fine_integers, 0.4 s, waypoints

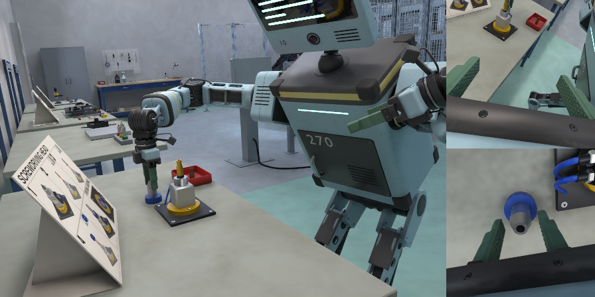R 538 -398 64, 0 0 -100, 13 99 0, 48. L 329 224 296, 15 -89 -42, -97 -21 9, 110. Base. Camera 1000 614 432, -59 -77 -24, -78 62 -7
53796,-39844,6358,-2095,-31301,-20,4783,32857,22398,29606,17237,-13173,10097,11000,0,0,0

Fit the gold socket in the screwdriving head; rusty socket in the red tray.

53822,-39833,3751,-2013,-31329,-23,4783,32861,22399,29606,17236,-13173,10098,11000,-31,54,3
